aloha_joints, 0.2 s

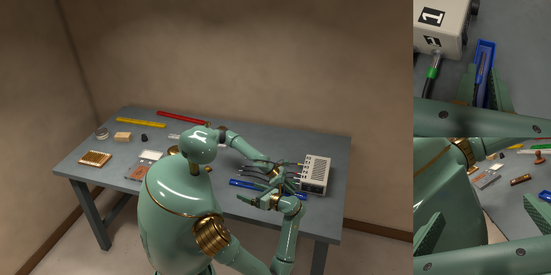R joints 49 21 -17 125 -91 104 -53, 341 -48 200, -51 85 -13, 85 46 -25, 110. L joints 96 34 -89 111 -149 62 31, 598 19 37, 55 -47 -69, -65 -76 0, 19. Torso joints 184. Base. Camera -53 -958 1196, 21 79 -58, 94 -32 -10
[1.671, 0.591, -1.548, 1.935, -2.601, 1.087, 0.534, 0.17, 0.855, 0.373, -0.303, 2.189, -1.590, 1.823, -0.931, 1.00, 0.184, 0.000, 0.000, 0.000]

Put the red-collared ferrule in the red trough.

[1.671, 0.591, -1.548, 1.934, -2.601, 1.087, 0.534, 0.17, 0.855, 0.373, -0.303, 2.189, -1.590, 1.823, -0.931, 1.00, 0.184, 0.000, 0.000, 0.000]
